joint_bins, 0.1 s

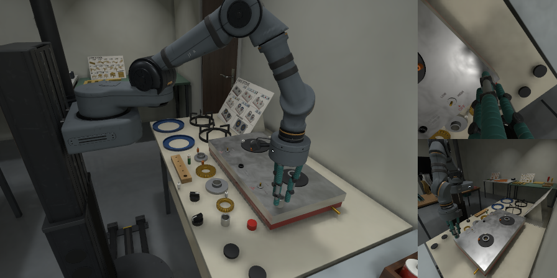R joints 20 20 51 99 -9 34 -48, 508 -309 126, 0 0 -100, -2 -100 0, 29. Torso joints 876. Base. Camera 109 -728 588, 33 83 -45, 93 -37 1

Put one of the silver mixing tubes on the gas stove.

123 123 131 118 126 136 135 0 128 128 128 128
